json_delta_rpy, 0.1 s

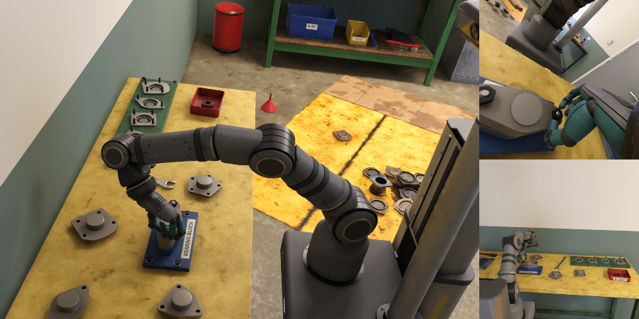R 461 53 65, -3 2 -100, -87 50 4, 15, tips 14 20 90, 14 59 91, 6 37 62. Base. Camera 350 812 836, -3 -81 -58, -99 -4 11

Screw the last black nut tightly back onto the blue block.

{"arm": {"grip": 0.16, "thumb": {"thumb_x": 0.6, "thumb_y": 3.6, "thumb_z": 0.4}, "index": {"index_x": 0.0, "index_y": -1.9, "index_z": 0.0}}}
